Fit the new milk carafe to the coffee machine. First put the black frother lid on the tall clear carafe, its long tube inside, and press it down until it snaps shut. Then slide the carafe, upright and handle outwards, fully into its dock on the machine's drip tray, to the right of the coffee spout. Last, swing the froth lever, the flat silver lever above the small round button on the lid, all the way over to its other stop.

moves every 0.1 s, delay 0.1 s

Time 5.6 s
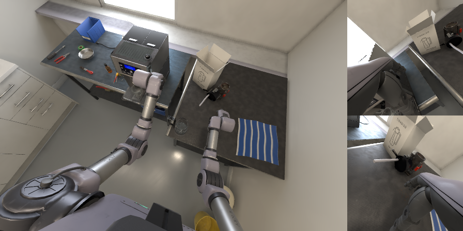C569 R580705324500600500535500594096t515488623i526605624m505606625r484606622l460602603e540644229 L478657360500600500465500406096t515512623i526395624m505394625r484394622l460398603e456643266 E521569

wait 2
Rr501490501l500498501
Rr504458494l505476507
Rr505437467l511447495
Rr504449447l512440467
Rr501477457l507461453
Rr500496479l502489466
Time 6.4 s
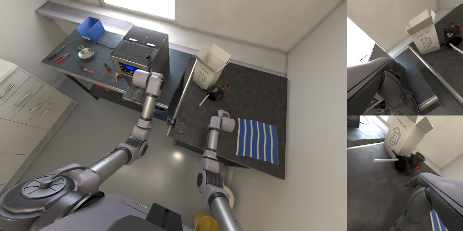C569 R580705324500600500535500594096t515488623i526605624m505606625r489543591l471548598e540644229 L478657360500600500465500406096t515512623i526395624m505394625r484394622l460398603e456643266 E521569

Rr500499493l499501485
Rr500500495l500501494
Rr500501496 B501500497
Rl500500498 B502501490
B505502481
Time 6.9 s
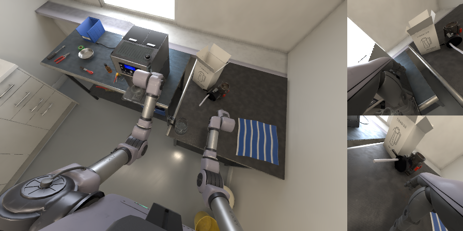C569 R580705324500600500535500594096t515488623i526605624m505606625r489540567l473537560e540644229 L478657360500600500465500406096t515512623i526395624m505394625r484394622l460398603e456643266 E521569

B508504471
B510505462
B512505453
B514506445
B516506438
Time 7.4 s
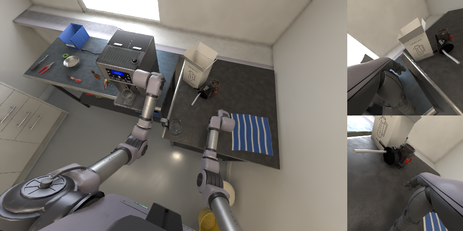C569 R585704319500600500540500592096t515488623i526605624m505606625r489540566l473538560e541644225 L485656359500600500460500408096t515512623i526395624m505394625r484394622l460398603e460642269 E521569

B518507431
B519508428
B520508424
B520508421
B521508420
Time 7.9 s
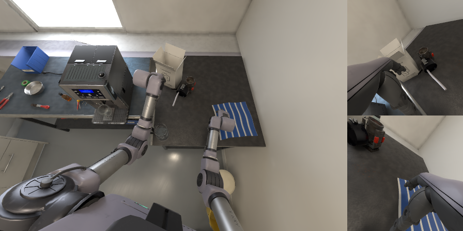C569 R584705319500600500538500592096t515488623i526605624m505606625r489540566l473538560e541644225 L483656358500600500462500408096t515512623i526395624m505394625r484394622l460398603e458642265 E521569

B521508419
B521508419
B520508422
B520508424
B519507429
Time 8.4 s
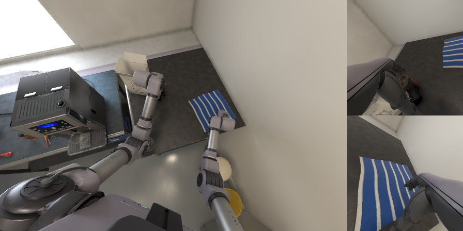C569 R584701321500600500541500591096t515488623i526605624m505606625r489540566l473538560e538641228 L484653363500600500459500409096t515512623i526395624m505394625r484394622l460398603e458639273 E521569

B517507433
B515506441
B513505449
B511505456
B509504463
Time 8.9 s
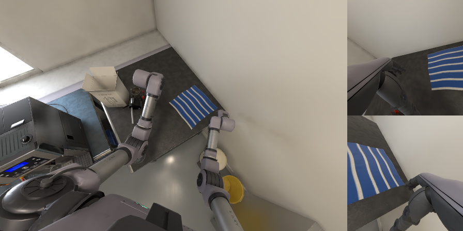C568 R586703321500600500539500592096t515488623i526605624m505606625r489540566l473538560e542642227 L485655361500600500461500408096t515512623i526395624m505394625r484394622l460398603e460641270 E521569

B507503474
B505502483
hold
hold
hold
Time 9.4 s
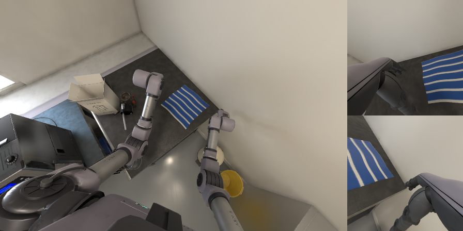C569 R583702321500600500536500593096t515488623i526605624m505606625r489540566l473538560e542642226 L482654358500600500464500407096t515512623i526395624m505394625r484394622l460398603e458640265 E521569

hold
hold
L493508497497492500500
L486517494494483499500
L480525491493475499500
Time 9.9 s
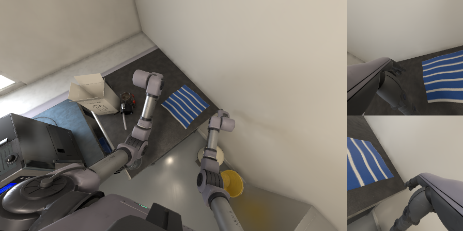C569 R583702321500600500536500593096t515488623i526605624m505606625r489540566l473538560e542642226 L480657357501600497472497404096t515512623i526395624m505394625r484394622l460398603e458641264 E521569

L475528489493470500500
L473530487494467501500
L472528487495466501500
L471527487498466502500
L470525486500466503500
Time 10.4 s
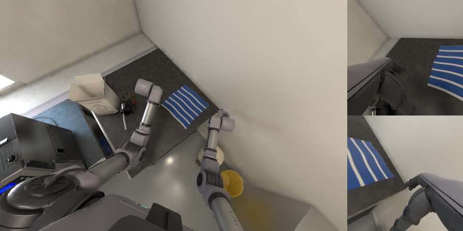C569 R584702321500600500536500593096t515488623i526605624m505606625r489540566l473538560e542642226 L466671351506599488529486405096t515512623i526395624m505394625r484394622l460398603e454645256 E521569

L470524485502466504500
L470521486505467505500
L469519485507468506500
L467518483509468507500
L467515482512469508500
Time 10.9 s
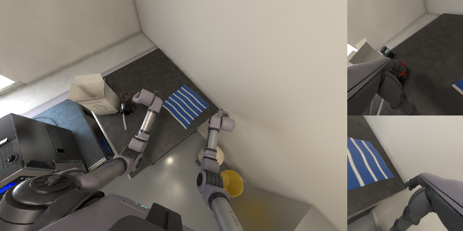C569 R583702321500600500536500593096t515488623i526605624m505606625r489540566l473538560e542642226 L449683343502600499580497440096t515512623i526395624m505394625r484394622l460398603e450648248 E521569

L468512483514470509500
L469509482517472509500
L470506482519474510500
L470505481522476511500
L473502482523479512500
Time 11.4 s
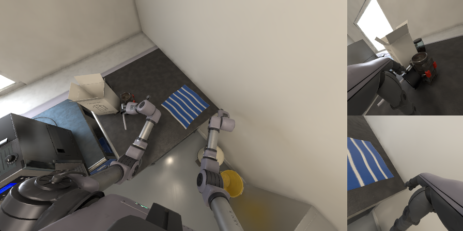C569 R583702321500600500536500593096t515488623i526605624m505606625r489540566l473538560e542642226 L431688334480595525597523491096t515512623i526395624m505394625r484394622l460398603e446650240 E521569

L479500484520484510500
L486499489514489507500
L493499495508494504500
L498500499
L500500500
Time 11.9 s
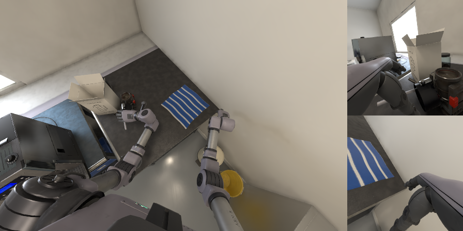C569 R583702321500600500536500593096t515488623i526605624m505606625r489540566l473538560e542642226 L422688329460581543592534520096t515512623i526395624m505394625r484394622l460398603e444651236 E521569

hold
L499501501
L496507504
L493514508
L489521512
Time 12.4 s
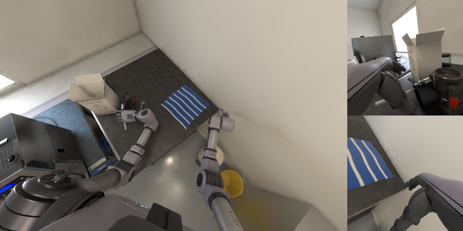C569 R583702321500600500536500593096t515488623i526605624m505606625r489540566l473538560e542642226 L420691331460581543592534520096t515512623i526395624m505394625r484394622l460398603e443650238 E521569

L487525514
L486528515
L487527514
L489524512
L491520510500501499500
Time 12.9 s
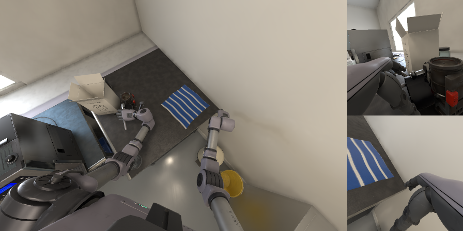C569 R583702321500600500536500593096t515488623i526605624m505606625r489540566l473538560e542642226 L413705338460581543592534520096t515512623i526395624m505394625r484394622l460398603e441649248 E521569

L493515508
L494510506
hold
hold
hold
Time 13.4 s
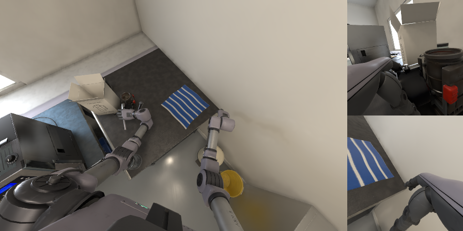C569 R583702321500600500536500593096t515488623i526605624m505606625r489540566l473538560e542642226 L411709341461581543592534519096t515512623i526395624m505394625r484394622l460398603e441647252 E521569

L500501500
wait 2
Lt500499501i500501501m500502500r500502500l500501501
Lt500495501i500505501m500505500r500505500l501504502
Lt500492501m500505500l501506503
Lt500492501i500499500m500505500r500505500l501506503
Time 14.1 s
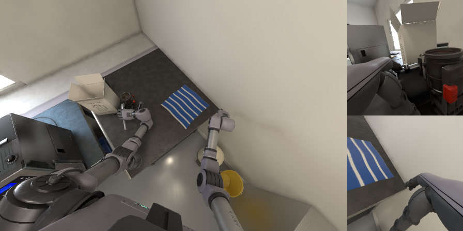C569 R583702321500600500536500593096t515488623i526605624m505606625r489540566l473538560e542642226 L411710341461581543592534519096t515510624i526397625m505396625r484396622l461400604e441647253 E521569

Lt500499500m500505500r500505500l500501500
Lt500498500m500501500l500501501
Lt500480502i499510502m500505500
Lt502458499i499520504m500510501r500501500
Lt503444493i498528503m500516500
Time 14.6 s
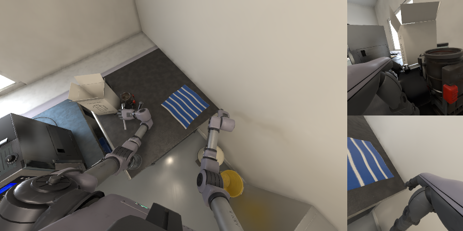C569 R583702321500600500536500593096t515488623i526605624m505606625r489540566l473538560e542642226 L411710341461581543592534519089t515504624i525399626m505401625r485403622l462405607e441647253 E521569

Li498526503
Lt504445491i498525502m500517499r500501500l500501500
Lt505446491i498525502m500518499
Lm500519500
Lt506449492i498527503m500521500
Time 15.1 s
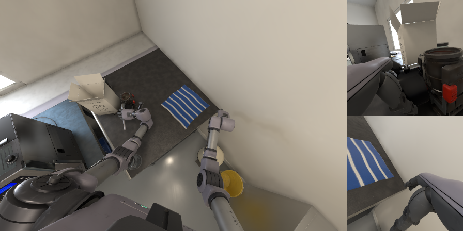C569 R583702321500600500536500593096t515488623i526605624m505606625r489540566l473538560e542642226 L411710341461582543592533519085t513500625i525400626m505399625r485404622l462406607e441647253 E521569

hold
R500499501500501502500 L500494497
R499496503500502504500 L501485493501500501500
R498493506501502507500 L503474491
R497490508501503510500 L504464489t507449492i498528503
